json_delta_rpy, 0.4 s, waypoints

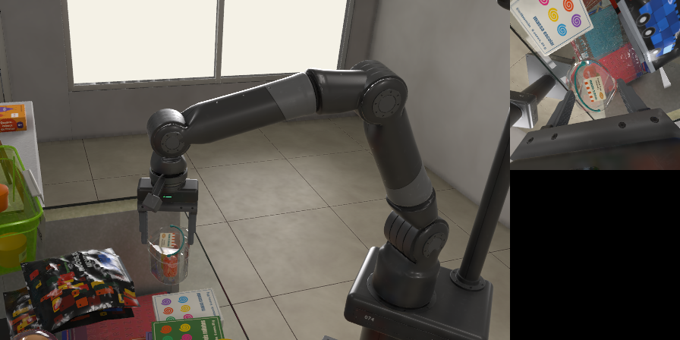R 469 -430 1083, 0 -1 -100, 49 -87 1, 78. Camera 1244 54 1722, -82 -33 -47, -41 91 8

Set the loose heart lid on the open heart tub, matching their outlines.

{"arm": {"position": {"x": -2.0, "y": -1.1, "z": -11.6}, "rotation": {"roll": 0.1, "pitch": 0.0, "yaw": -0.6}, "grip": 0.78}}
